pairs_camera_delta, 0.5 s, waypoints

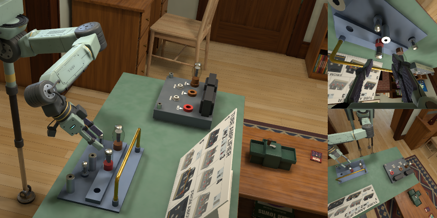R -217 98 1289, 53 57 63, -31 -56 77, 50. Base. Camera 960, 11 -83 -55

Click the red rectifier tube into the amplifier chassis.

position x=-3 y=+18 z=-3 rotation rx=-0.4 ry=-0.4 rz=+0.0 | base forward=+0 left=+0 turn_left=+0.0
